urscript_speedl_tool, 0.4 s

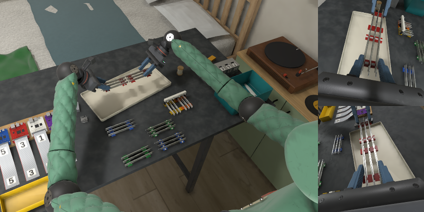R -10 942 1029, -64 67 -39, -52 0 85, 38. L -185 942 922, 63 68 39, 52 1 -85, 38. Camera 1058, 5 76 65, 100 -7 0

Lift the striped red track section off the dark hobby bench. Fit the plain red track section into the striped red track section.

speedl(in_tool([0.007, -0.014, 0.009, -0.11, 0.00, 0.10]), a=5) # right
rq_move(255) # right
speedl(in_tool([0.000, 0.000, 0.000, 0.00, 0.00, 0.00]), a=5) # left
rq_move(190) # left
